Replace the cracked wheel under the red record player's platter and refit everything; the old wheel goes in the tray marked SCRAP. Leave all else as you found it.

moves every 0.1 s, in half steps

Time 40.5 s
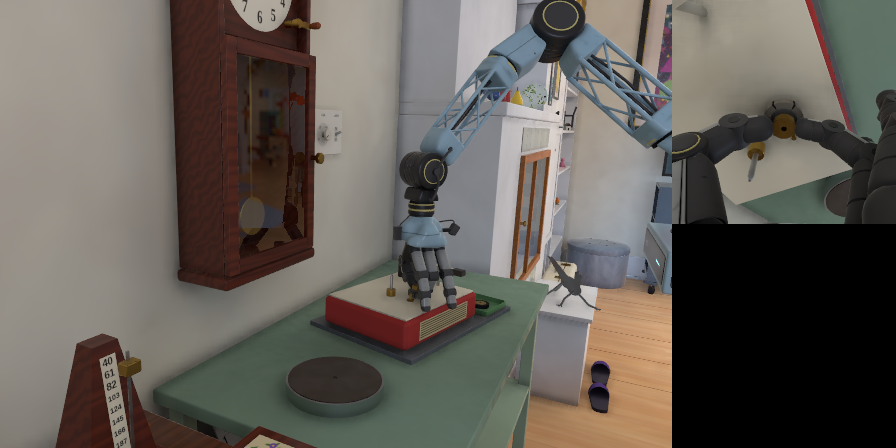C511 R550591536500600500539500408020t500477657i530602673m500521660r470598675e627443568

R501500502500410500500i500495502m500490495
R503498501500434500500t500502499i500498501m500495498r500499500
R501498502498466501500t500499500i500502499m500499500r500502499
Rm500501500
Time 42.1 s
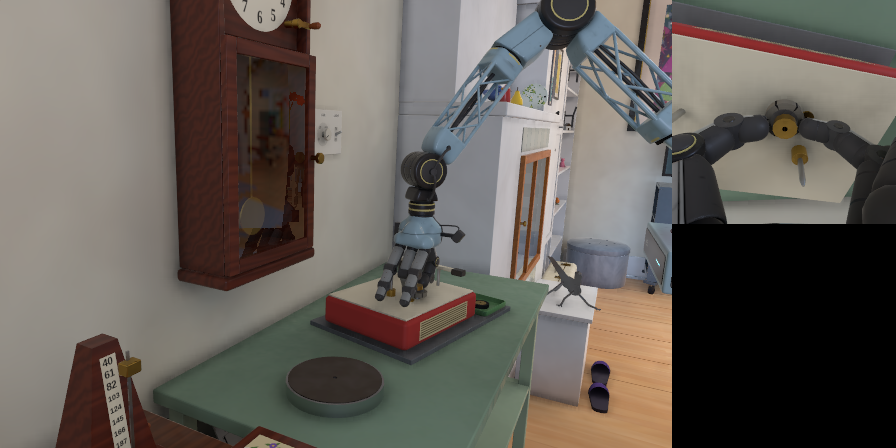C511 R550591536500600500434500425029t500473658i530622659m500525660r470622659e625437552

R501500502502596499500t500505500m500495500
R500500500500582500500i500501499m500495500
R500500500500550500500m500495500
R501498502500520500500t500503500m500501500
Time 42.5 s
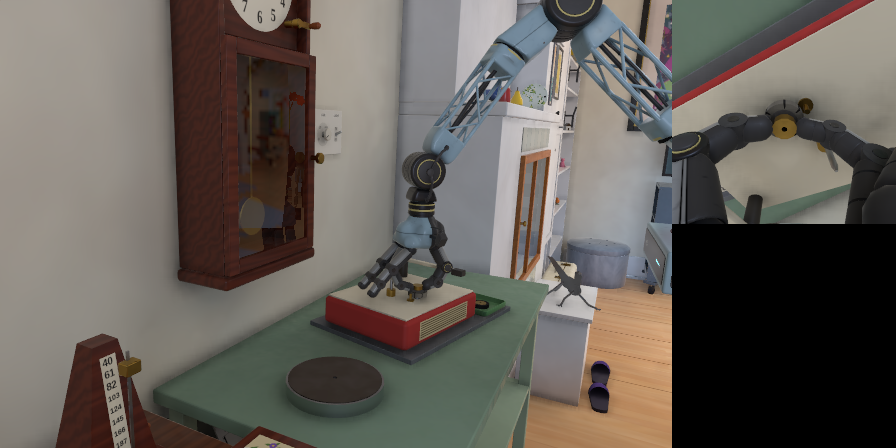C511 R550591536500600500404500473022t500477658i530625657m500522661r470625657e624435544

Rt500499499i500500501m500497498
R500500500500496500500t500501498i500496504m500493496r500497503
R500500500500470500500t500503497i500493506m500489495r500493506
R500500500500440500500i500493506r500491507
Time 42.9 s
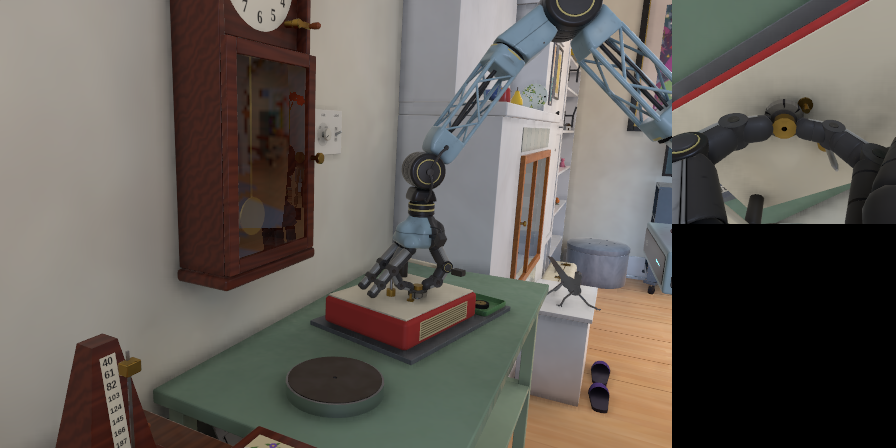C511 R550591536500600500406500467020t500477657i530622660m500520660r470622659e624435545

R503498501500414500500t500505498i500492506m500490496r500492506
R503498501498400501500i500492506r500492506
R503498501498394501500i500492506r500492505
R503498501498392501500i500492505r500492505
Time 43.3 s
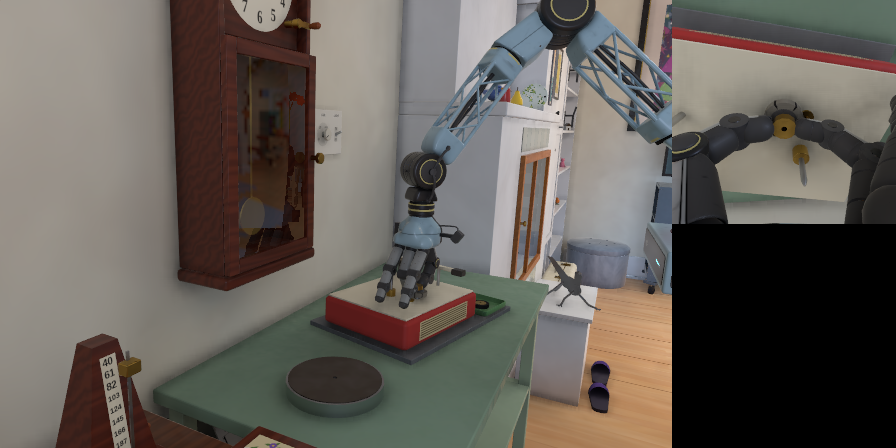C511 R550591536500600500446500416019t500478657i530612667m500520660r470612667e626437554

R503498501498392501500i500492505r500492505
R500500500498394501500i500492505r500492505e507518548
R501500502498396501500i500492505r500492505
R502498499500398500500i500493504r500493504
